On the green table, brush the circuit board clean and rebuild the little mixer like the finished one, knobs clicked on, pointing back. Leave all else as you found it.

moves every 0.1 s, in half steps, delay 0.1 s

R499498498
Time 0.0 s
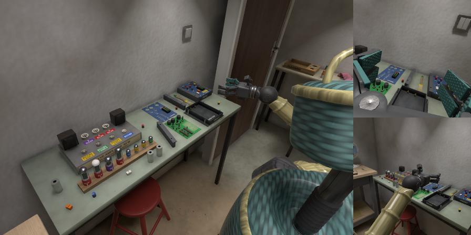C536 R566626504414507550551508586112e701679413

B502500496
B506500485
B512500471
R502500499 B519499457
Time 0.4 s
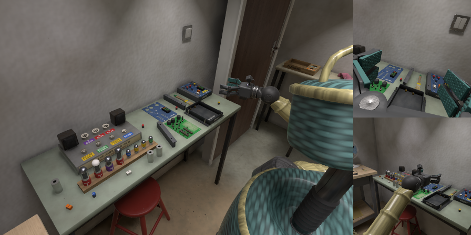C536 R571626505415507553553508584112e702679411

R502500499 B524499445
R502500499 B527498436
B530498431
B532498428
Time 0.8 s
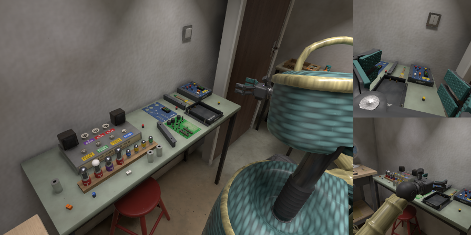C536 R597626509426507567567508574112e709680395

R498500501 B531498429
B530498431
B527498438
B522499449
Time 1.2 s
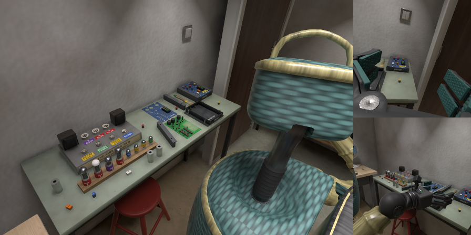C536 R628626507441507581581508558112e714680372

R497498499 B518499460
B512499473
R496500502 B505500487
R496498502
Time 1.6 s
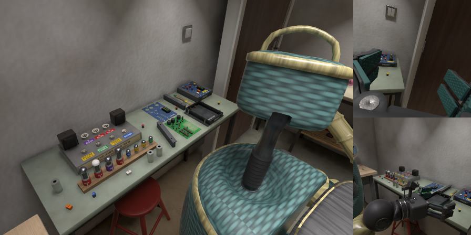C536 R644626505450507587587508549112e714680358

hold
hold
R497500499
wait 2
R478506509486498493495
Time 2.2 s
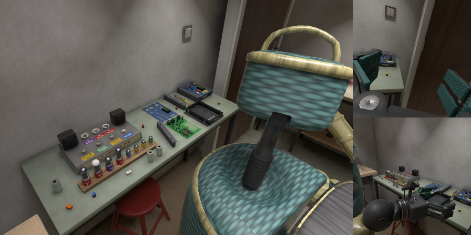C536 R643626505451507587587508549112e715679358

R452514520471496484486
R426520531459494474500
R415526536452494468489
R411526537451494466500
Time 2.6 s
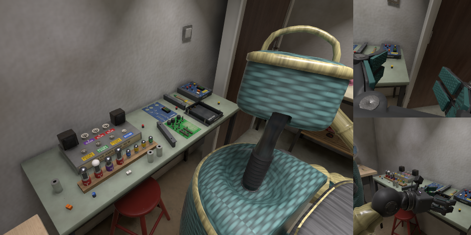C536 R635629509450528582586508550098e719665369

R415526536455494469491
R417524535457494470500
R418522532460494471500
R416522533461494473491
